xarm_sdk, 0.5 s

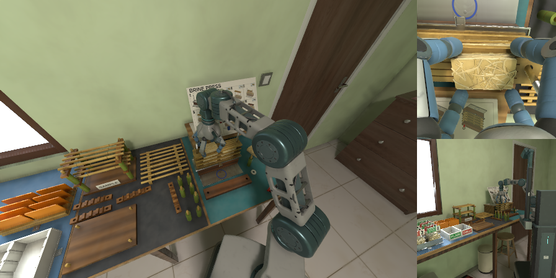R 437 396 186, 0 0 -100, -5 100 0, 86, tips 0 -53 157, 53 0 157, 0 52 157, -52 0 157. Base. Head 25 45. Camera 14 198 706, 64 30 -71, 42 -91 0
arm.set_servo_cartesian([436.9, 395.5, 186.3, -180.0, -0.1, -177.2])
arm.set_gripper_position(455)
arm.move_thumb(0.0, -52.7, 157.4)
arm.move_index(52.6, 0.0, 157.3)
arm.move_middle(0.0, 52.2, 157.4)
arm.move_ring(-52.3, 0.0, 157.4)
base.move(0.0, 0.0, 0.0)
head.move(25.1, 44.9)

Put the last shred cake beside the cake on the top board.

arm.set_servo_cartesian([437.8, 393.9, 211.1, -179.9, -0.1, -177.7])
arm.set_gripper_position(458)
arm.move_thumb(0.0, -52.6, 157.4)
arm.move_index(53.2, 0.0, 157.3)
arm.move_middle(0.0, 52.6, 157.1)
arm.move_ring(-52.6, 0.0, 157.2)
